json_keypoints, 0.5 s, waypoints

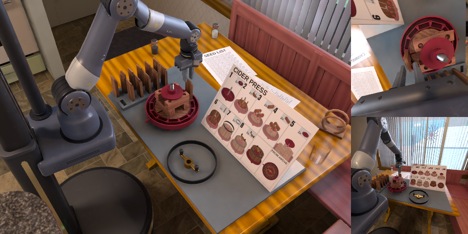R 551 24 931, 0 0 -100, -100 -9 0, 22. Base. Camera -15 -916 1862, 32 60 -73, 88 -48 0
{"arm": {"points": [550.8, 24.3, 1050.8, 571.3, 25.8, 930.7, 529.8, 22.0, 930.8]}, "base": [0.0, 0.0, 0.000]}

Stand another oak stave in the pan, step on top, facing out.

{"arm": {"points": [471.3, 77.2, 1076.1, 491.7, 78.7, 956.0, 450.2, 74.9, 956.2]}, "base": [-0.2, 0.0, 0.000]}
